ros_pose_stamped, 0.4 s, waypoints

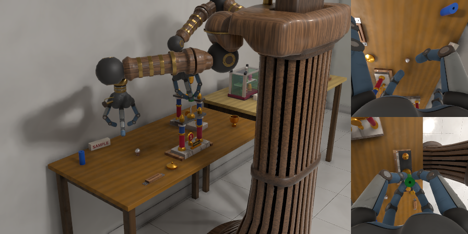R 448 0 1033, -15 -24 -96, -68 73 -8, 24, tips 0 -22 179, 22 0 179, 0 22 179, -23 0 179. L 622 325 917, 0 0 -100, 64 77 0, 49, tips 0 34 164, 146 0 158, 1 -34 164, -144 0 159. Base. Camera -878 1619 1713, 62 -70 -36, -75 -66 -1
right_pose: {position: {x: 0.4480, y: -0.0001, z: 1.0327}, orientation: {x: 0.359, y: -0.922, z: 0.087, w: 0.114}}
right_gripper: {position: 0.0238}
right_thumb: {thumb_x: 0.0000, thumb_y: -0.0215, thumb_z: 0.1788}
right_index: {index_x: 0.0224, index_y: -0.0004, index_z: 0.1786}
right_middle: {middle_x: -0.0002, middle_y: 0.0219, middle_z: 0.1787}
right_ring: {ring_x: -0.0227, ring_y: -0.0003, ring_z: 0.1786}
left_pose: {position: {x: 0.6218, y: 0.3255, z: 0.9174}, orientation: {x: 0.342, y: 0.940, z: 0.000, w: 0.002}}
left_gripper: {position: 0.0489}
left_thumb: {thumb_x: 0.0000, thumb_y: 0.0344, thumb_z: 0.1641}
left_index: {index_x: 0.1460, index_y: -0.0002, index_z: 0.1576}
left_middle: {middle_x: 0.0005, middle_y: -0.0342, middle_z: 0.1642}
left_ring: {ring_x: -0.1441, ring_y: 0.0000, ring_z: 0.1593}
base: {forward: 0.0000, left: 0.0000, turn_left: 0.000}

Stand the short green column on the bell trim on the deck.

right_pose: {position: {x: 0.4462, y: 0.0003, z: 1.0297}, orientation: {x: 0.359, y: -0.922, z: 0.083, w: 0.115}}
right_gripper: {position: 0.0092}
right_thumb: {thumb_x: 0.0000, thumb_y: -0.0182, thumb_z: 0.1770}
right_index: {index_x: 0.0182, index_y: -0.0002, index_z: 0.1766}
right_middle: {middle_x: 0.0000, middle_y: 0.0168, middle_z: 0.1761}
right_ring: {ring_x: -0.0186, ring_y: -0.0007, ring_z: 0.1766}
left_pose: {position: {x: 0.6221, y: 0.3253, z: 0.9175}, orientation: {x: 0.342, y: 0.940, z: 0.000, w: 0.002}}
left_gripper: {position: 0.0487}
left_thumb: {thumb_x: 0.0000, thumb_y: 0.0342, thumb_z: 0.1634}
left_index: {index_x: 0.1463, index_y: -0.0002, index_z: 0.1577}
left_middle: {middle_x: 0.0005, middle_y: -0.0340, middle_z: 0.1637}
left_ring: {ring_x: -0.1467, ring_y: 0.0000, ring_z: 0.1571}
